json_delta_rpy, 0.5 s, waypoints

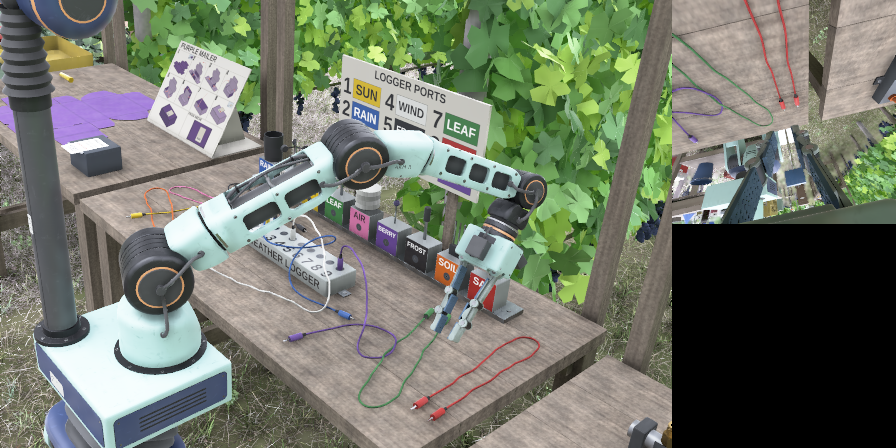R 475 -240 146, -60 -3 -80, 5 -100 0, 28. Base. Camera -454 -943 922, 60 66 -45, 75 -65 5

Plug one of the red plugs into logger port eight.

{"arm": {"position": {"x": -3.8, "y": -5.4, "z": -83.0}, "rotation": {"roll": 0.0, "pitch": 1.0, "yaw": 0.0}}, "base": {"forward": 0.0, "left": -0.1, "turn_left": 0.0}}
